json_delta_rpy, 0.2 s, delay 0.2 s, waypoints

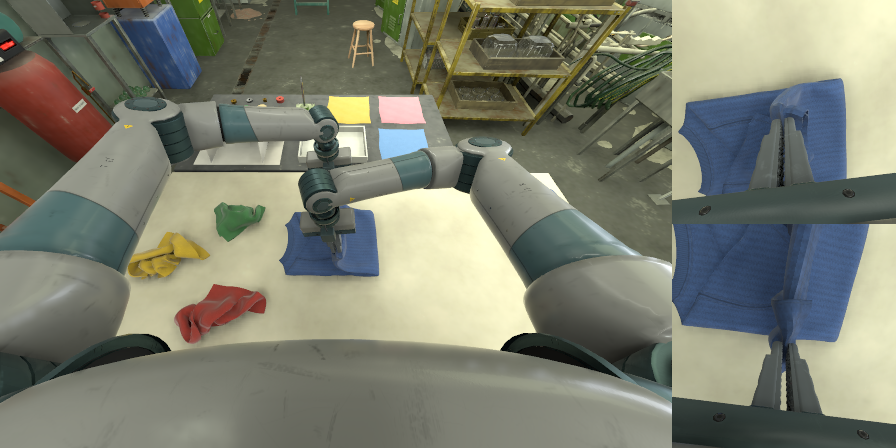R 417 -1 998, 0 -14 -99, 0 -99 14, 6. L 633 -1 997, 0 -14 -99, 0 -99 14, 3. Base. Head 0 58. Camera 126 0 1598, 53 0 -85, 0 -100 0

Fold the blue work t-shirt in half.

{"right": {"position": {"x": 0.0, "y": 20.0, "z": -10.0}, "grip": 0.04}, "left": {"position": {"x": 0.0, "y": 15.0, "z": -10.0}, "rotation": {"roll": 0.3, "pitch": 0.1, "yaw": 0.0}, "grip": 0.00}, "base": {"forward": 0.0, "left": 0.7, "turn_left": 0.0}, "head": {"pan": -0.6, "tilt": -0.5}}
